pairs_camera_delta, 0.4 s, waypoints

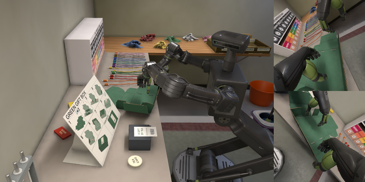R 182 -95 1571, 15 84 52, -95 27 -15, 48, tips 15 15 124, 21 78 125, 4 78 125, -13 79 122, -28 80 109. L 59 -15 1452, -3 88 48, 25 47 -85, 70, tips 15 -4 124, 21 -89 125, 4 -89 125, -13 -90 121, -27 -91 108. Base. Camera 804, 2 -87 -49

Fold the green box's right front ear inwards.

R: position x=-15 y=+13 z=+6 rotation rx=-0.6 ry=+7.7 rz=+10.9 grip=+1 thumb thumb_x=+0 thumb_y=+0 thumb_z=+0 index index_x=+0 index_y=+0 index_z=+0 middle middle_x=+0 middle_y=+0 middle_z=+0 ring ring_x=+0 ring_y=+0 ring_z=+0 little little_x=+0 little_y=+0 little_z=+0 | L: position x=-14 y=+66 z=+45 rotation rx=-0.4 ry=+9.2 rz=+4.5 grip=-10 thumb thumb_x=+1 thumb_y=-7 thumb_z=+0 index index_x=+0 index_y=+3 index_z=+0 middle middle_x=+0 middle_y=+2 middle_z=+0 ring ring_x=+0 ring_y=+3 ring_z=+0 little little_x=+0 little_y=+2 little_z=+1 | base forward=+0 left=+0 turn_left=+0.0
